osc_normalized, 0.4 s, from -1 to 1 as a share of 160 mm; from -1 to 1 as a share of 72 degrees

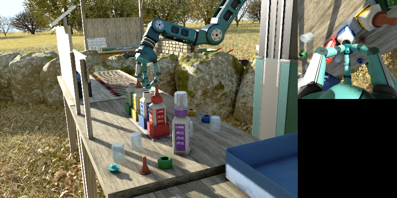R 595 -24 1001, -1 -1 -100, -94 -35 1, 21, tips 0 -16 151, 17 10 151, -18 10 151. Base. Camera 1011 1094 1250, -34 -90 -26, -93 36 -5

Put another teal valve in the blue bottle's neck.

[0.019, 0.017, -0.020, 0.003, -0.001, 0.003, 0.91, 0.000, -0.006, -0.002, 0.006, 0.009, 0.003, -0.012, 0.009, 0.000, 0.000, 0.000, 0.000]
